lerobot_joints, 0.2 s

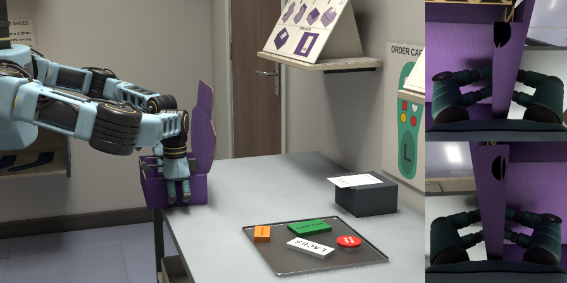R joints 73 36 -90 98 -105 82 155, 474 -120 805, 0 0 -100, 4 100 0, 7, tips 19 -12 107, 19 11 106, -19 11 106, -19 -11 106. L joints 71 33 -87 95 -107 84 152, 479 103 805, 0 0 -100, 2 100 0, 7, tips 19 14 106, 19 -9 106, -19 -10 106, -19 12 107. Torso joints 658. Base. Camera 240 -1521 1326, 22 94 -24, 97 -24 -3
{"right_j1.pos": 73.5, "right_j2.pos": 36.2, "right_j3.pos": -90.1, "right_j4.pos": 98.1, "right_j5.pos": -105.5, "right_j6.pos": 81.8, "right_j7.pos": 155.5, "right_grip.pos": 6, "right_thumb_x.pos": 18.6, "right_thumb_y.pos": -12.3, "right_thumb_z.pos": 106.5, "right_index_x.pos": 18.6, "right_index_y.pos": 10.6, "right_index_z.pos": 106.2, "right_middle_x.pos": -18.6, "right_middle_y.pos": 10.6, "right_middle_z.pos": 106.2, "right_ring_x.pos": -18.6, "right_ring_y.pos": -10.9, "right_ring_z.pos": 106.1, "left_j1.pos": 71.1, "left_j2.pos": 32.5, "left_j3.pos": -86.9, "left_j4.pos": 95.1, "left_j5.pos": -107.1, "left_j6.pos": 84.0, "left_j7.pos": 152.1, "left_grip.pos": 6, "left_thumb_x.pos": 18.6, "left_thumb_y.pos": 13.8, "left_thumb_z.pos": 106.2, "left_index_x.pos": 18.6, "left_index_y.pos": -9.1, "left_index_z.pos": 105.9, "left_middle_x.pos": -18.6, "left_middle_y.pos": -10.0, "left_middle_z.pos": 106.1, "left_ring_x.pos": -18.6, "left_ring_y.pos": 11.7, "left_ring_z.pos": 106.5, "t1.pos": 658.1, "forward.pos": 0.0, "left.pos": 0.0, "turn_left.pos": 0.0}

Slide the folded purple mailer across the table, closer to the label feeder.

{"right_j1.pos": 73.3, "right_j2.pos": 35.6, "right_j3.pos": -90.2, "right_j4.pos": 96.8, "right_j5.pos": -105.2, "right_j6.pos": 81.8, "right_j7.pos": 154.7, "right_grip.pos": 3, "right_thumb_x.pos": 18.6, "right_thumb_y.pos": -11.7, "right_thumb_z.pos": 106.0, "right_index_x.pos": 18.6, "right_index_y.pos": 8.3, "right_index_z.pos": 104.5, "right_middle_x.pos": -18.6, "right_middle_y.pos": 8.1, "right_middle_z.pos": 104.4, "right_ring_x.pos": -18.6, "right_ring_y.pos": -7.1, "right_ring_z.pos": 104.1, "left_j1.pos": 71.0, "left_j2.pos": 32.2, "left_j3.pos": -86.9, "left_j4.pos": 94.1, "left_j5.pos": -107.1, "left_j6.pos": 83.7, "left_j7.pos": 151.3, "left_grip.pos": 4, "left_thumb_x.pos": 18.6, "left_thumb_y.pos": 13.8, "left_thumb_z.pos": 105.2, "left_index_x.pos": 18.6, "left_index_y.pos": -6.6, "left_index_z.pos": 103.6, "left_middle_x.pos": -18.6, "left_middle_y.pos": -7.6, "left_middle_z.pos": 104.0, "left_ring_x.pos": -18.6, "left_ring_y.pos": 7.0, "left_ring_z.pos": 103.0, "t1.pos": 658.2, "forward.pos": 11.0, "left.pos": 1.5, "turn_left.pos": 0.0}
